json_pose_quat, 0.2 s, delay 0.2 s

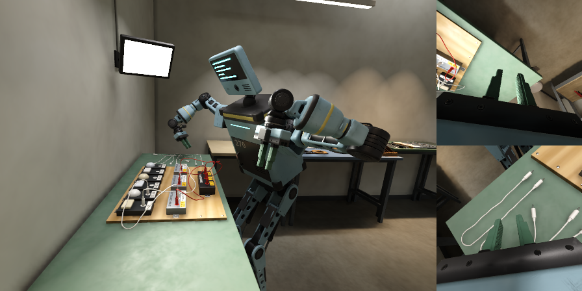R 222 -538 88, -39 54 -75, 81 58 0, 27. L 367 418 244, 20 1 -98, -3 100 0, 27. Base. Camera 849 909 443, -51 -83 -21, -86 51 5
{"right": {"position": [0.222, -0.538, 0.088], "rotation": [0.316, -0.429, -0.831, -0.161], "gripper": 0.027}, "left": {"position": [0.367, 0.418, 0.244], "rotation": [0.103, -0.013, 0.995, 0.002], "gripper": 0.027}, "base": [0.000, 0.000, 0.000]}

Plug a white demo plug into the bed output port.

{"right": {"position": [0.228, -0.531, 0.083], "rotation": [0.299, -0.594, -0.703, -0.252]}}
